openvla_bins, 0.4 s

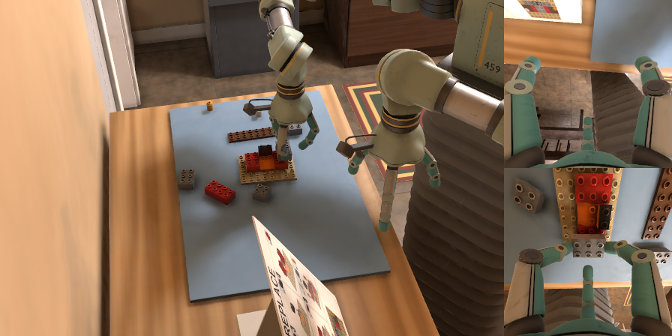R 88 -51 1530, 4 74 67, 40 -63 67, 46, tips 0 -33 146, 29 18 146, -22 13 145. L 239 38 1164, 4 74 67, -69 -46 55, 142, tips 0 82 147, 71 -41 147, -71 -41 147. Base. Camera 1066, -4 -74 -67

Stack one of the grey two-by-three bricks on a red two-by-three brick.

127 129 129 128 128 128 57 128 128 128 128 128 128 128 128 128 128 128 128 128 128 128 255 128 128 128 128 128 128 128 128 128 128 128 128
